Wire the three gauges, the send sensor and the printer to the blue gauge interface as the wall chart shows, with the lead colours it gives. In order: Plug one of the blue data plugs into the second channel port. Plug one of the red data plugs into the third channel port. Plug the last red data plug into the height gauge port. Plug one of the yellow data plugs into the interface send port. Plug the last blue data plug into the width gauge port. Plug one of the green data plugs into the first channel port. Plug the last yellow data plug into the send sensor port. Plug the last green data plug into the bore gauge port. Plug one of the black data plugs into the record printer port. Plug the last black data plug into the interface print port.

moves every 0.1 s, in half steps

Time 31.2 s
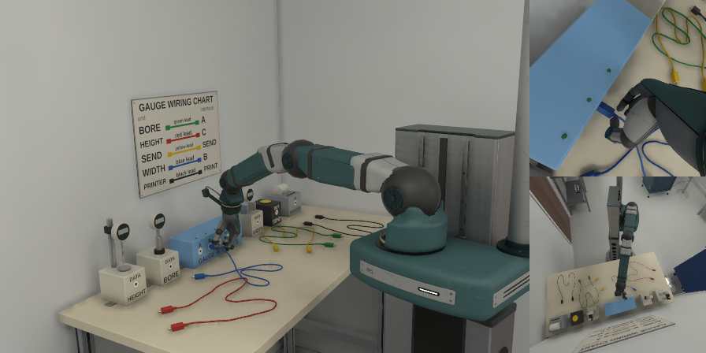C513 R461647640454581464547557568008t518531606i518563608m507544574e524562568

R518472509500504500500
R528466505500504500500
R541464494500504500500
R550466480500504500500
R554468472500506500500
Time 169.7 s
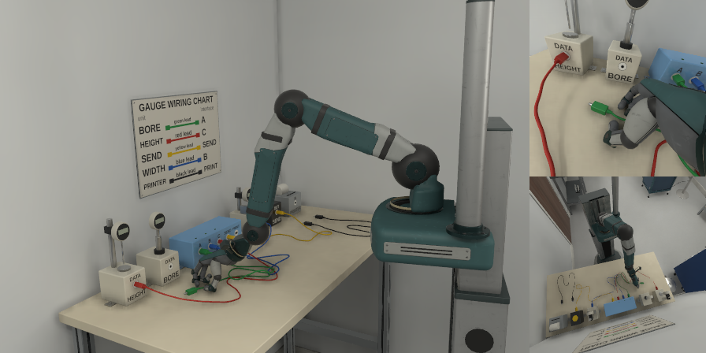C513 R452658590463586466432500574016t517525607i517569608m506544574e520531583

R503462503
R510454509500502500500
R517454516500504500500
R524462520500506498500
R522474520
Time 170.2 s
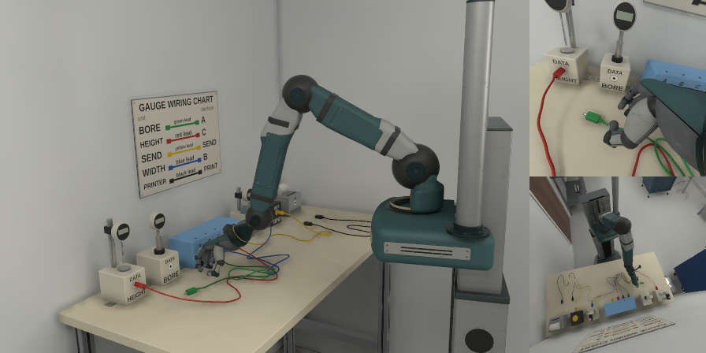C513 R455648593462587467434500575016t517525607i517569608m506544574e526522583

R517482515500504500500
R508490508
R503496505
hold
hold
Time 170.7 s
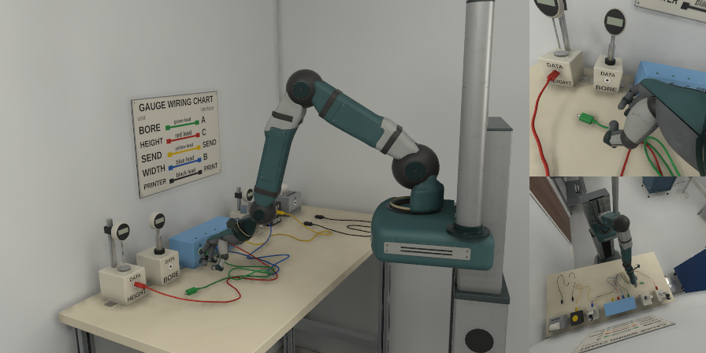C513 R457645596462587468435500576016t517525607i517569608m506544574e528519584

hold
R490508491t500501500i500499500
R482516483500498502500t500503499i500497499m500500499
R475522477500496502500t500501500i500499500m500500501
R471524474498496501500m500500501
R469526474498496501500m500500501
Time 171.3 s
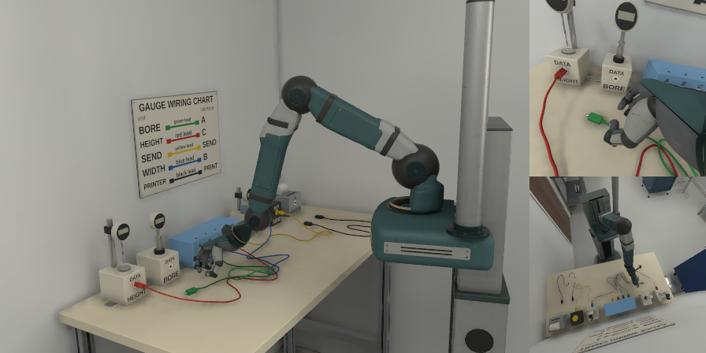C513 R452649591462586466434500575014t517526606i517567608m506543575e524524582

R471526476498496501500
R476530480
R482534483499498504500
R490534491
R497530497
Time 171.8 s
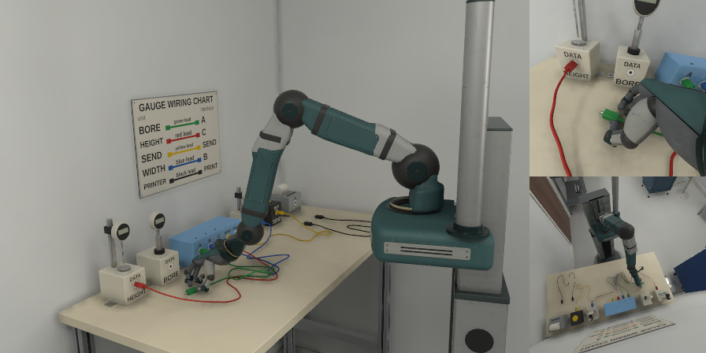C513 R447658586461585464432500573014t517526607i517567608m506543575e519532580

R500516500500500500500
hold
hold
Rt500505500i500495500
hold
Ri501495500
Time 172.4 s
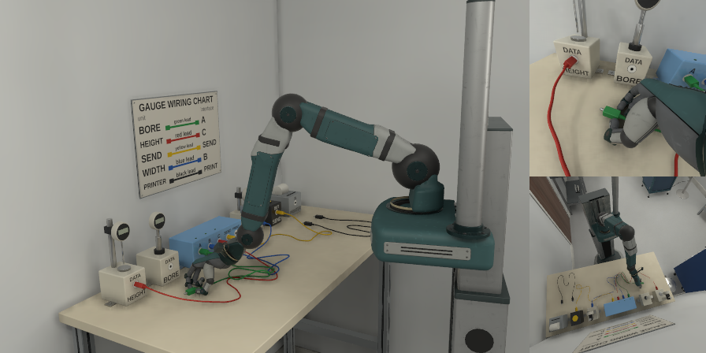C513 R447659586461585464432500573009t518529606i518564608m506543575e518534580

Ri501495500
Ri501495500
Rt499502500i500495500
Rt500501499i500497499m500500499
Rt501510495i502490494m500500497
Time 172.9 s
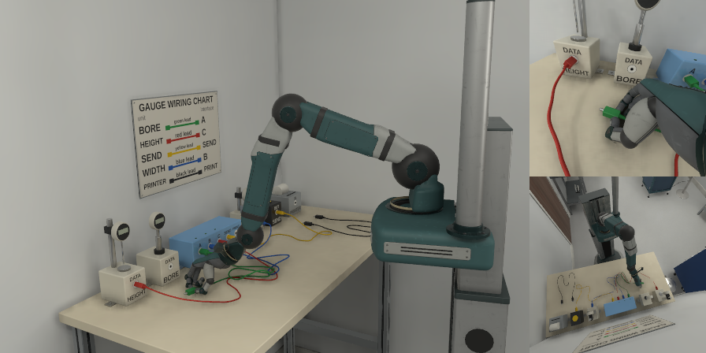C513 R447659586461585464432500573005t518531606i518559608m506543574e518534580

Rt502518490i504484489
Rt502519490i504483489m500500497
Rt502519489i504482488m500500497
R500492500i504481487m500500497
R500480500t501519488m500500497
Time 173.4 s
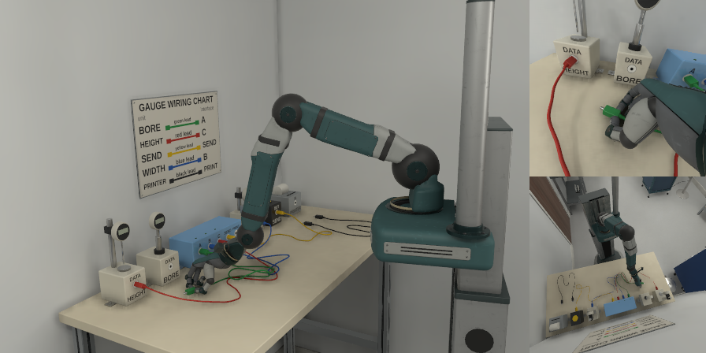C513 R447659587461585464432500573004t519533606i518559608m506544570e518534580

R500464500t501518489i504483488m500500497
R500454500t500514492i502486491m500500497
R500452500t500509495i502489494m500500497
R500458500t499507496i500491495m500500497
R499474498m500500497
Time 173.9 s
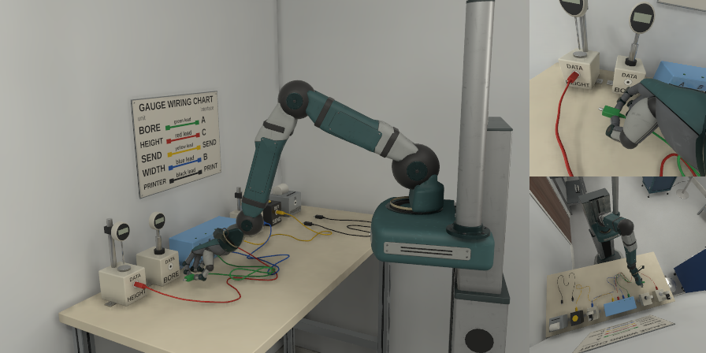C513 R447649587461585464432500573003t518533606i520559608m506544565e523525580

R500490498m500501498
hold
hold
R498498501494504499500
R497494505488512499500
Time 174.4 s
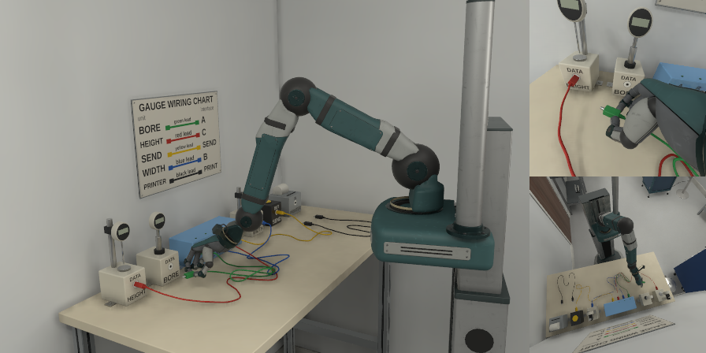C513 R446647587461584463433502575004t518533606i518560608m506544563e523524579

R496490509482518498500
R496490509478522497500
R493488511472530497500
R492484515468536496500
R492482517466538496500
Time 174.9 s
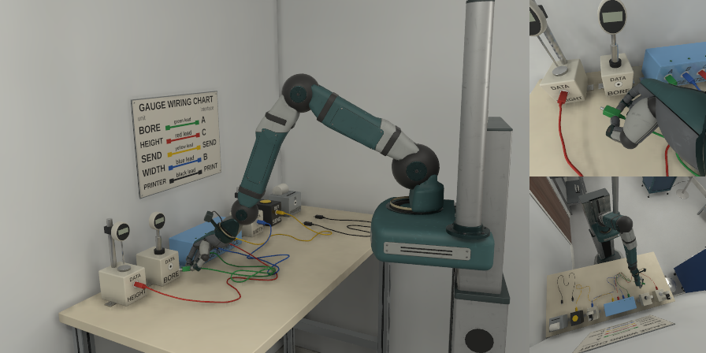C513 R444643589452575454454524586004t518533606i518560608m506545563e525522580

R492484515466538496500
R493488513466540496500t500509494i502489493
R490494514467540494500t501511493i503487492
R490500514467542494500t501514492i503485490
R492506515468542494500t501516491i503483489
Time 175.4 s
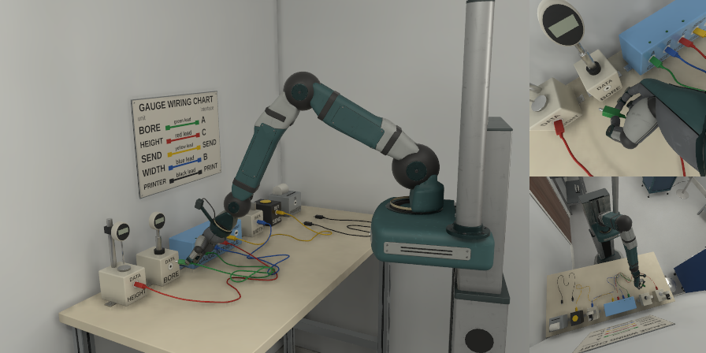C513 R442641592438563453488552585004t518533606i521559608m506545563e526520581

R493512513470542495500t502517489i502482487
R493518513470542495500t502518489i502481487
R491520512472542495500
R491522512475540494500
R493520511477536494500
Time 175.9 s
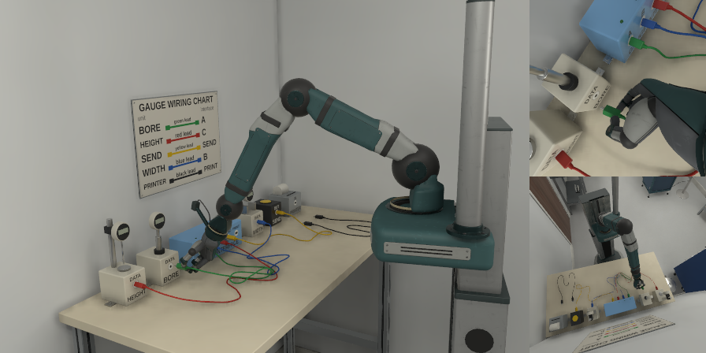C513 R439646595425555464520571567004t518533606i518559608m506545563e523524581

R494514509481532495500
R496510507486524497500
R497508505490516498500t501515491i504484489m500501499
Rt501511493i503487492m500501498
Rt500506496i502491495
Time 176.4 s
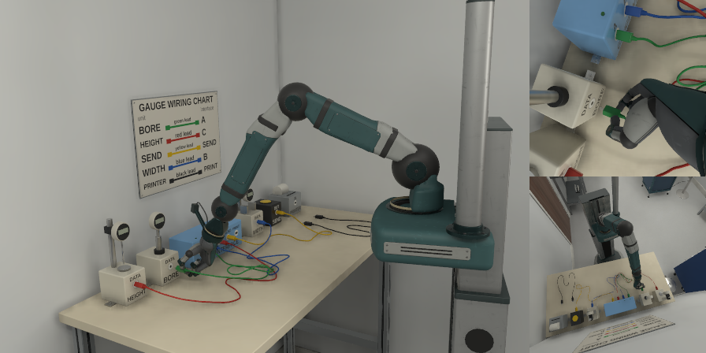C513 R438648597421554471532577556004t519534606i520559608m506545561e522527581

R500500500500500500500
Rm500500501
hold
hold
hold
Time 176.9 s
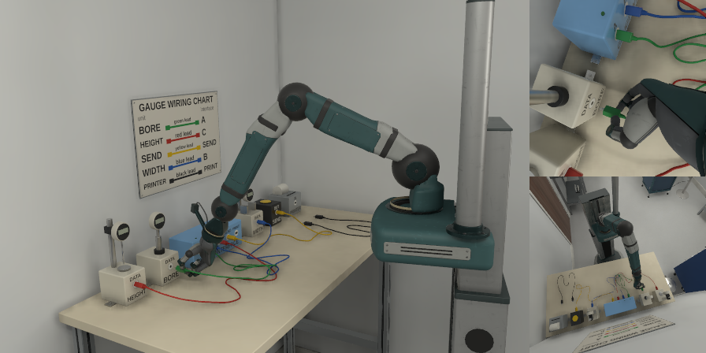C513 R438648597421554471532577556004t518534606i519559608m506545562e522527581

hold
hold
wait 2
R495500505498504500500
R487500509498506500500
R485500511498506501500
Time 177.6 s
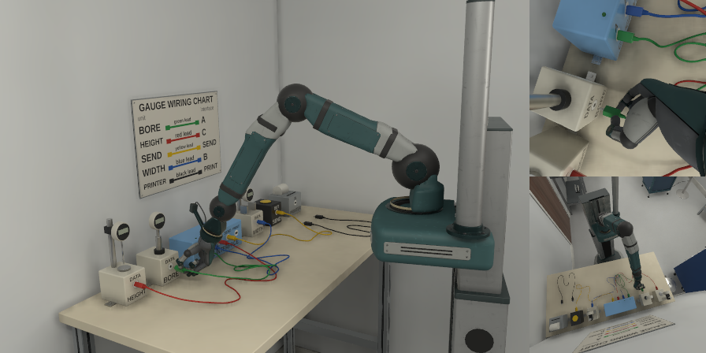C513 R436648598420554472533577554004t518534605i519559607m506546562e521528582

R487500509498506501500
R492500506
R493500504
R493500504
R495500503
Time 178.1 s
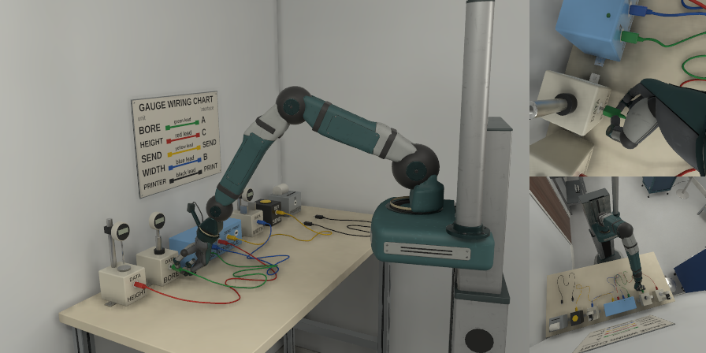C513 R434648599419553474534578553004t518534606i519559608m506546562e521529582

R495498503
R493498504
Rt500507496i501490494
Rt501509495i502488493
Rt502511494i503486491
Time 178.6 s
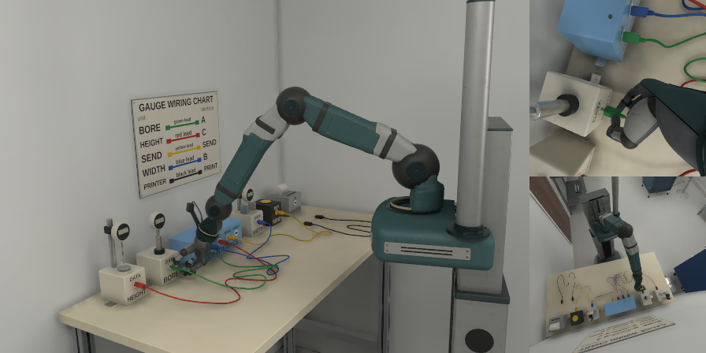C513 R433648600419553474534578553004t518534606i518560608m506546562e521530582

Rt502514493i504484490
Rt502517490i504481487
R493498502t502518490
R491498504
R486496507500502500500
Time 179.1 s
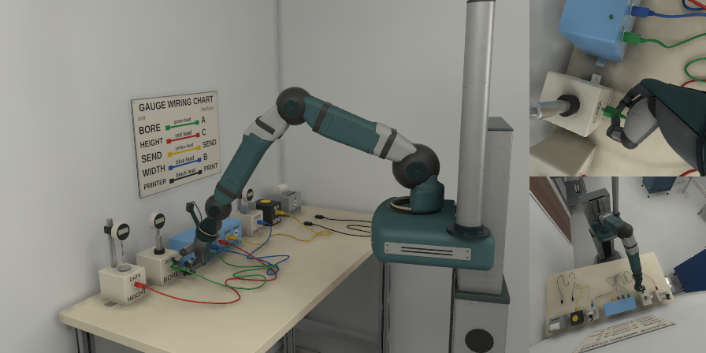C513 R433648600420553474534578553004t517534606i518560607m506546562e520530582

R481496510
R477496511
R475494510
R477496509
R477494509
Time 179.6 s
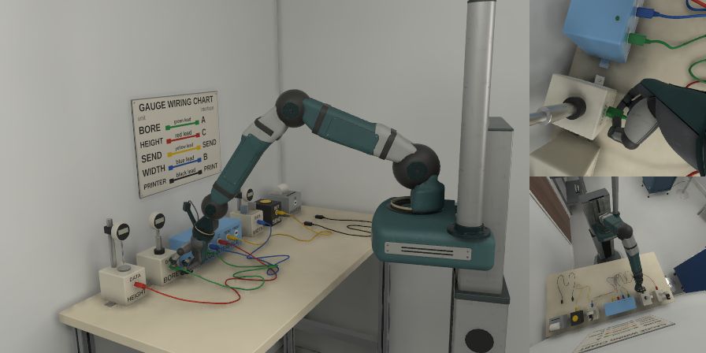C513 R431648601420554474535578552004t515534606i518561608m506546562e520532583

hold
hold
hold
hold
R491496502
R494496500
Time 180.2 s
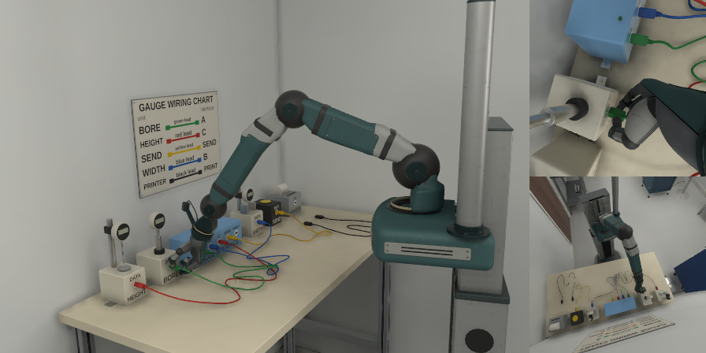C513 R430648602419553474535578552004t515534606i518560608m506546562e520532583

R498498500
R500498500
R502500499
R504500499
hold
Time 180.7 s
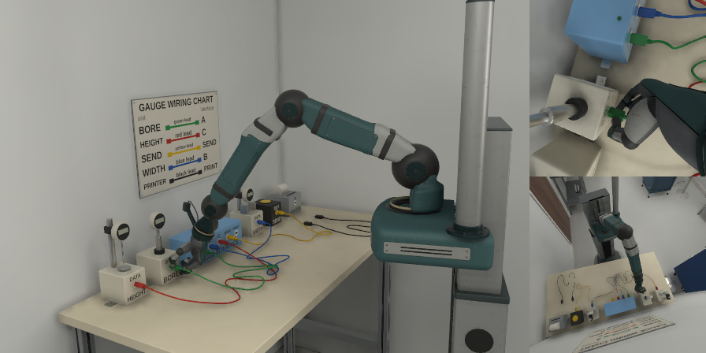C513 R430648602419553474534578552004t516534606i518560608m506546562e520531583

R502500499t504518488
hold
hold
hold
hold
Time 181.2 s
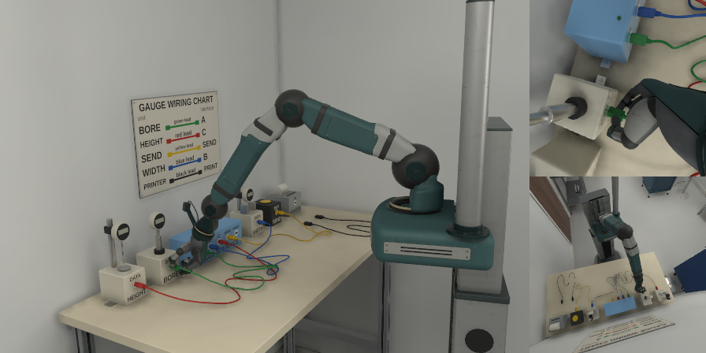C513 R430648601419553474534578552004t517534606i518560608m506546562e520531583

hold
R500500502
R495498503t502514492i503485491
Rt501505497i501494497
Rt500499500i500501500
Rt500496501i500503500
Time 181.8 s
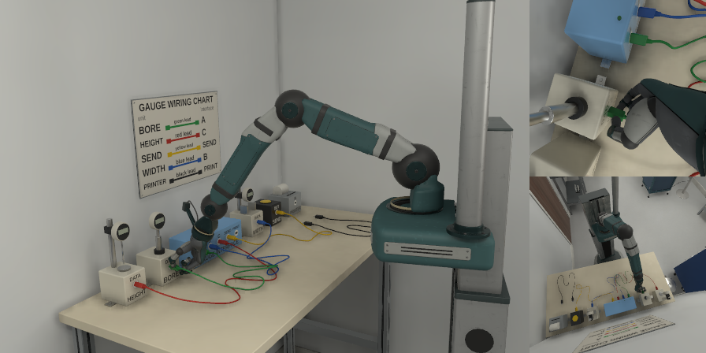C513 R430648602419553474535578552004t516533606i518560608m506546562e520532583

Rt500494502i499505500
Rt501494500i500505500m500499505
Rt501497500i500504500m500499506
Rt501500499i500501500m500500506
Rm500500506
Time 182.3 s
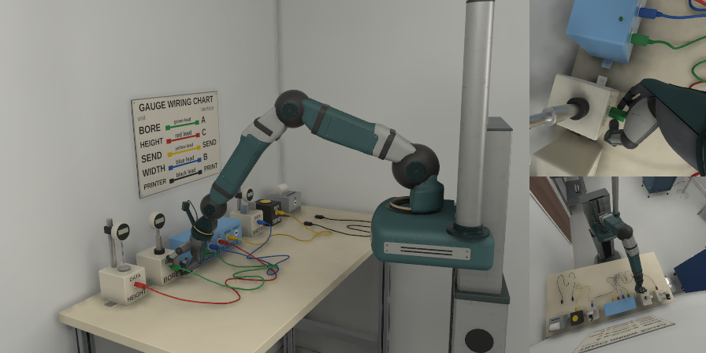C513 R430648602419553474535578552013t517527607i518566608m506545568e520532583

R508496502m500500505
R516490504500502500500m500500502
R527480507m500499503
R536474505500502500500
R545470495
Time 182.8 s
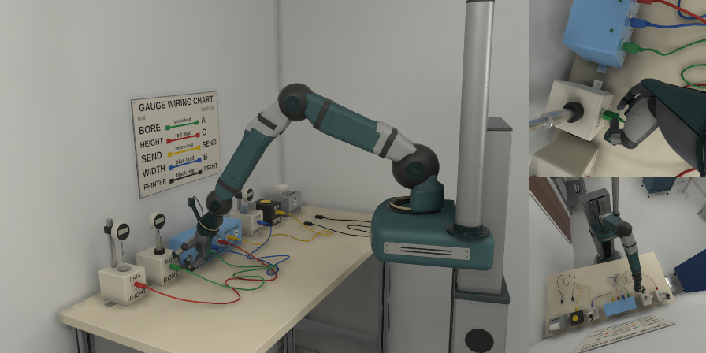C513 R435644603419553475535578552012t517528606i518566608m506543574e523526583

R549466485
R548464479
R545466476500498500500
R536472478
R527478484500498498500
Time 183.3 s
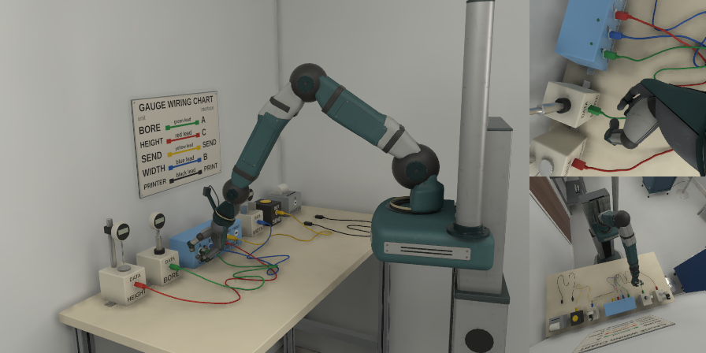C513 R447636598419553475534578552011t517528606i518566608m506543574e530515581

R515486489
R505496495
R500500498500500500500
hold
R501500502t500498500i500502500
R509500513502500500500
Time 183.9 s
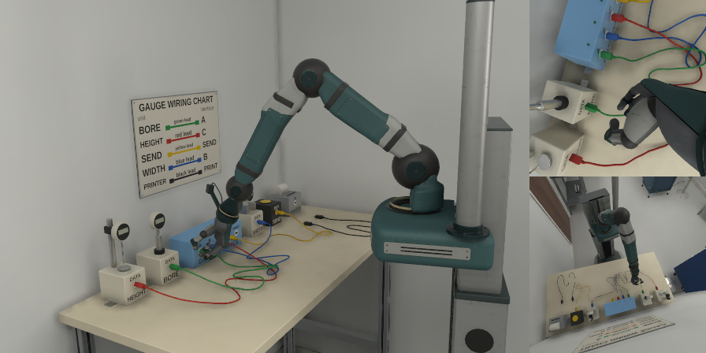C513 R449634597419553474535578552012t517528606i518566608m506543574e532513580

R518500525503500503500t500498500
R531498541505502503500
R542498554507502504500
R553498569509502504500
R563498579511504505500
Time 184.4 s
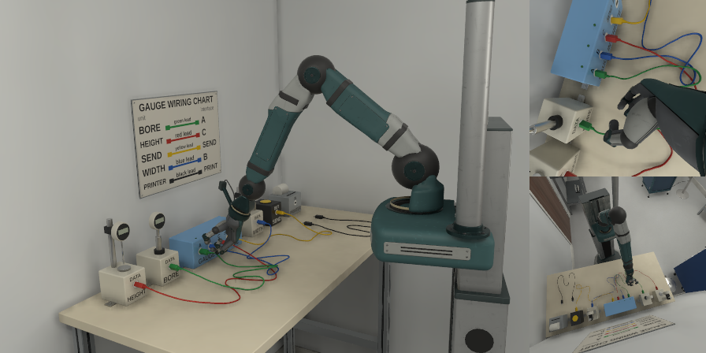C513 R457633608417552478533576556015t517526606i518568608m506543574e536510585

R567498587513504505500
R569500589516506504500
R570500592516506504500
R572500592516508502500
R572500592516508502500
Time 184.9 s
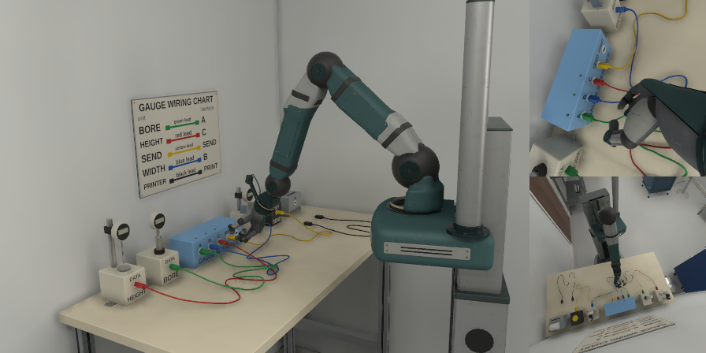C513 R475633631415551489533569564015t517526606i518568608m506543574e543508596

R570500592516508502500
R570502590516508500500
R572502592517508498500
R572500590517508498500
R572500590517508498500
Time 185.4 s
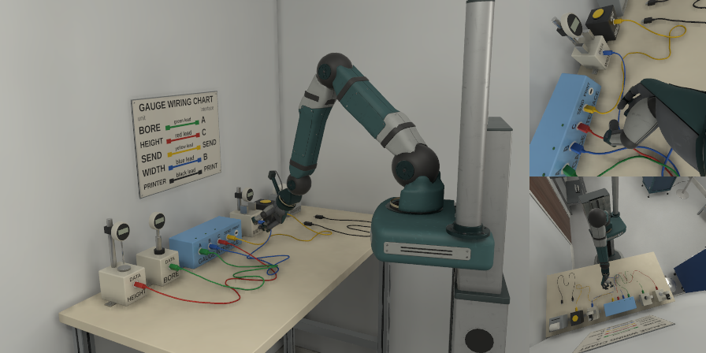C513 R492633655415552502538559572015t517526606i518568608m506543574e551509607

R570500590517508496500
R570500592517508496500
R572500592518508494500
R572500592516508494500
R572498590516508494500
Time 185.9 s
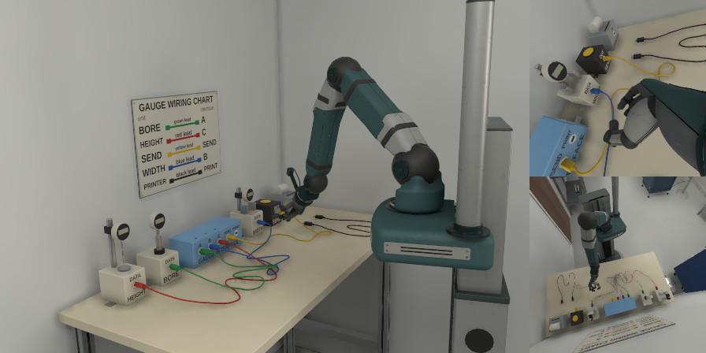C513 R510633678418554516545546577015t517526606i518568608m506543574e559512618

R572500590516508492500
R572500590517506490500
R572498590517506490500
R572498590517506490500
R572500590517506490500
